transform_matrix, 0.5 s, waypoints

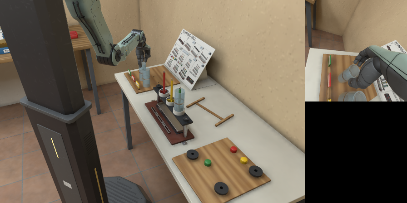R 698 127 144, 0 0 -100, 97 23 0, 58, tips 19 18 149, 31 95 150, 8 95 150, -13 48 80. Base. Camera -599 -684 898, 71 40 -58, 48 -88 -2
matrix: -0.225 0.974 -0.003 0.698 0.974 0.225 -0.001 0.127 0.000 -0.004 -1.000 0.144; gripper: 0.058; thumb: 0.019 0.018 0.149; index: 0.031 0.095 0.150; middle: 0.008 0.095 0.150; ring: -0.013 0.048 0.080
base: 0.000 0.000 0.000

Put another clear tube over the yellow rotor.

matrix: -0.225 0.974 -0.001 0.698 0.974 0.225 -0.001 0.128 0.000 -0.001 -1.000 0.123; gripper: 0.043; thumb: 0.019 0.026 0.149; index: 0.030 0.085 0.150; middle: 0.008 0.086 0.150
